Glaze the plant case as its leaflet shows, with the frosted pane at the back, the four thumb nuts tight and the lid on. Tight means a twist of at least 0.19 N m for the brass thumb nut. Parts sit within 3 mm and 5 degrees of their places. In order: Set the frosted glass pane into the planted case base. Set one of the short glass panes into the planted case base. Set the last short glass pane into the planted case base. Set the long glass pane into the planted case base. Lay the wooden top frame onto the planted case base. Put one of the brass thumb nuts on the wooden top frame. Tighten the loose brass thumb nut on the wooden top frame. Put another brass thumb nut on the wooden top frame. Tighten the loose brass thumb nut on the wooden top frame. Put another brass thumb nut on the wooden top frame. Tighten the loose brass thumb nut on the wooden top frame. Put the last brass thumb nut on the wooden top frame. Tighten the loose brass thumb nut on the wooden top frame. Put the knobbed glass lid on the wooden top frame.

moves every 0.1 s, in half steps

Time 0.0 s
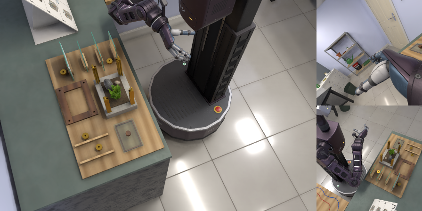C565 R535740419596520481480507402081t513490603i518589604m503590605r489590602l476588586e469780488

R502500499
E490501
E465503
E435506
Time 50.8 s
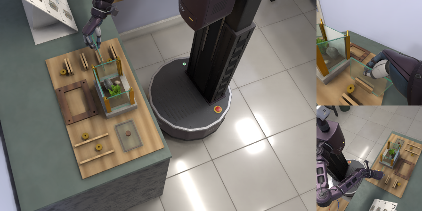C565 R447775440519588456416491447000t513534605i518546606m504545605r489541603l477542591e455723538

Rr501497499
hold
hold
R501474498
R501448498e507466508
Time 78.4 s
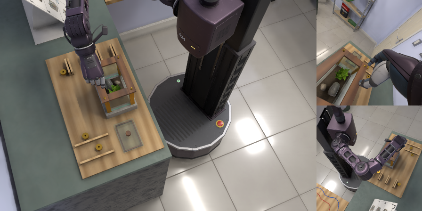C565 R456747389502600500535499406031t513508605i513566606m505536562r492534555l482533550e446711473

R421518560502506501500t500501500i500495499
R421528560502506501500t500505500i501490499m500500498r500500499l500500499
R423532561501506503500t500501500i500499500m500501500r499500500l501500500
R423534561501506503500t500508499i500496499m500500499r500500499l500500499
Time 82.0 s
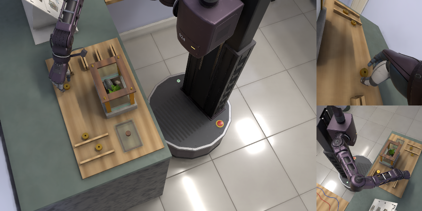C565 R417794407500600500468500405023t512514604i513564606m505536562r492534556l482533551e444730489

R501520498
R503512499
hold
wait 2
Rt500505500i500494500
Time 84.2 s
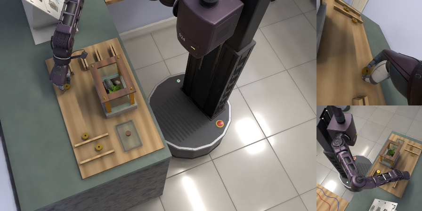C565 R416796407500600500468500405010t513522604i513553606m505537555r492533551l482533546e444731488

R506438499
R512412501m500501498r500501498l500501498
R519398501e506458516
R528394502e509450518
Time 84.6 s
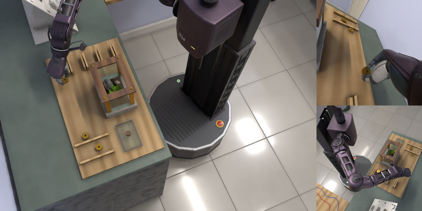C565 R418783407500600500468500405011t513522604i513553606m505537553r492534548l482534544e445725491

R538398501
R548406503r499501499l500501499
R557408505
R567416504
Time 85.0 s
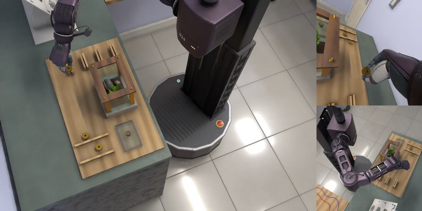C565 R427760407500600500467499405011t513522604i513553606m505538553r492535547l482535543e448717495

R577424504
R586448505
R586474505
R563510503e504492508
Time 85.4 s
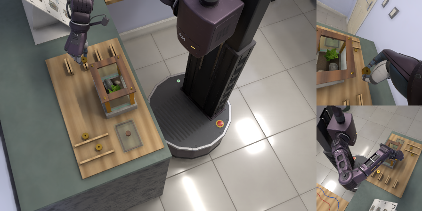C565 R444749409499600499467499405011t513522604i513553606m505538553r491535547l482535543e450712497

R533536501
R513532499
hold
hold
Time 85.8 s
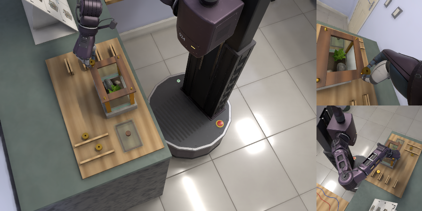C565 R448754409500600500468500405011t513522604i513553606m505538553r491535547l482535543e449713498

hold
R503500499
R501504498
R501506498502502501500
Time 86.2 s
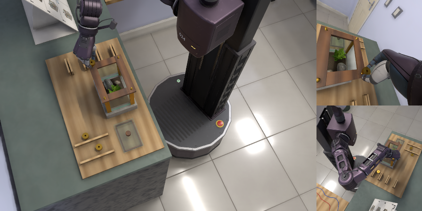C565 R448755409500600500467500405011t513522604i513553606m505538553r491535547l482535543e449713498

R501506498502514501500
R501504498500526500500
R503502499499532502500
R503502499499534502500
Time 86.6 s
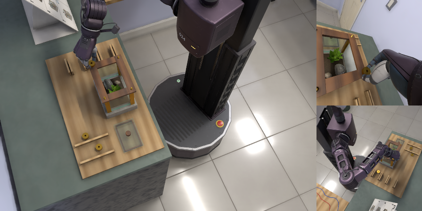C565 R447756409499600500451500413011t513522604i513553606m505538553r491535547l482535543e449712496

R503502499500536500500
R501502498500536500500
R503504499502530501500t500509498i502490497r500501500
R503504499502522501500
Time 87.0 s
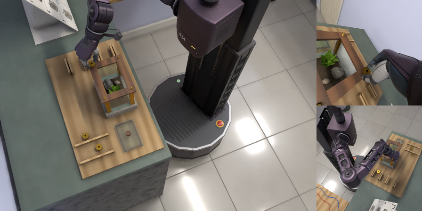C565 R447756409500600500434500425011t513522604i513553606m505538553r491535547l482535543e448710493

R503506499500512500500
hold
R503502499
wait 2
Rt501504499i501496499m500500501r500500501l500500501
Rt500496500i500504500m500500502
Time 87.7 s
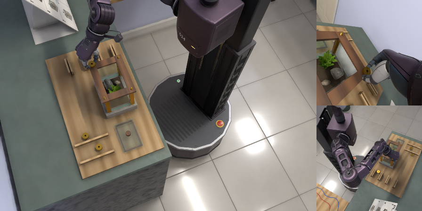C565 R447757409500600500430500429011t512522604i513553606m505538553r491536547l482535543e448710492

Rt498495500i501504500r500499502l500499502
Rt494497500i505503500m500500502r500499502
R501500498t489501500i510499500m500500502
Rt488505500i512495500r500500502l501500501e503494499
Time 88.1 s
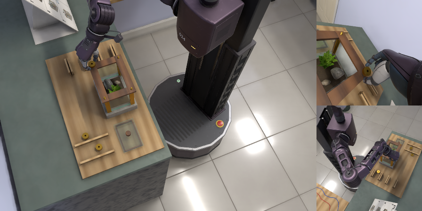C565 R447757409500600500430500429017t506518604i519556606m505538556r492535549l482534545e448710492

Rt492507500i508493500m500500502l501500501
Rt499509500i501492499
Rt506511500i496490498l500500501
Rt509511499i494489497r500500501
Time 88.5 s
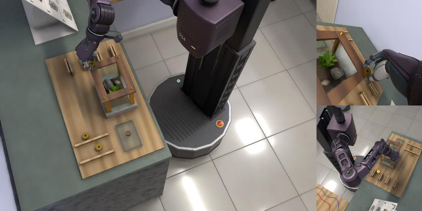C565 R447757409500600500430500429004t500527605i525548605m505538557r492535551l482534546e449709492

Rt509506500i495492498
Rm500500501
Rt509506499i495493497
Rt509506498i494493496
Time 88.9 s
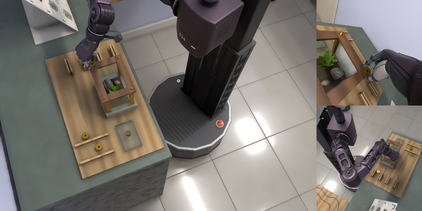C565 R447757409500600500430500429005t502526605i523549606m505538558r492535552l482534546e449709492

Rt510506498i494493496
Rt511507498i494493497
Ri495492497
Rt510510497i496491497
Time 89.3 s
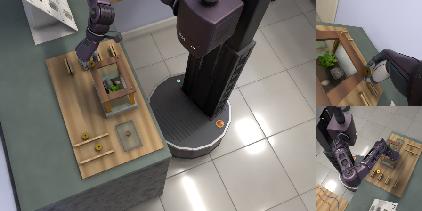C565 R447757409500600500430500429011t508522605i515552606m505538558r492535552l482534546e448710492

hold
Rt503500500i498502500
Rt502497500i499505500
Rt501496500
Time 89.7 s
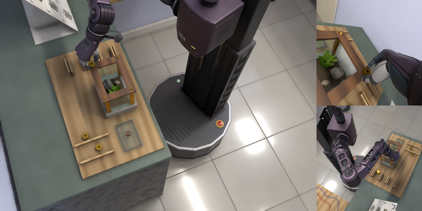C565 R447757409500600500430500429015t512519605i513555606m505538558r492535552l482534546e449710492

Rt497498500i504503500l500500501
Rt491501500i509500500
Rt487505500i513496500
Rt488506500i511494500
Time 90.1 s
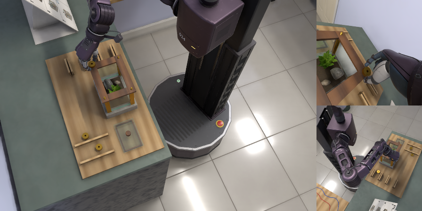C565 R447757409500600500430500429015t504519605i521556606m505538558r492535552l482534547e449709492

Rt495507499i505493499
Rt503509499i498491498
Rt508511499i493489498
Rt509507500i494491498
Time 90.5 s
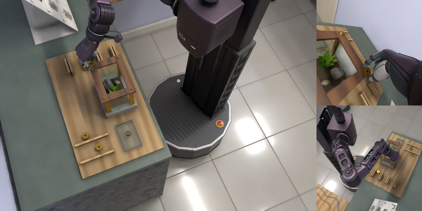C565 R447757409500600500430500429004t501527604i525548605m505538558r492535552l482534547e449709492

Ri495492498
Rt509506499i496493497
Rt509506499i495493497
Rt510507498i494493496
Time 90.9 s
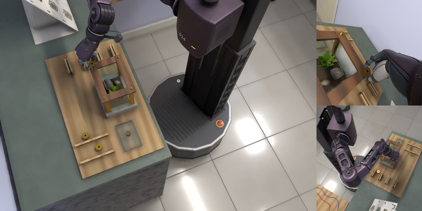C565 R447757409500600500430500429006t503525605i521550606m505538558r492535552l482534547e449709492

Rt510507498i494493497
Rt511509498i495492497
Rt510510497i496491497
Rt509511497
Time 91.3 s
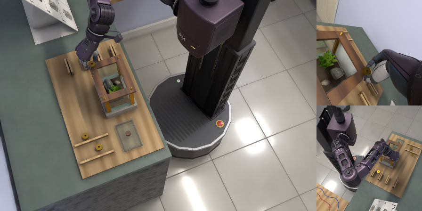C565 R447757409500600500430500429011t510521605i514552606m505538558r492535552l482534547e449709492

Rt504500500i497501500
Rt503498500i499503500
Rt502496500i499505500
Rt499497499i502504499
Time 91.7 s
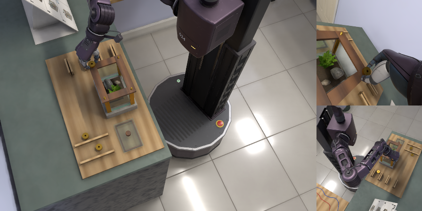C565 R447757409500600500430500429016t513518605i513556606m505538558r492535552l482534547e449709492

Rt493499500i507501500
Rt487503500i511497500
Rt487506500i512494500
Rt492508500i507493500
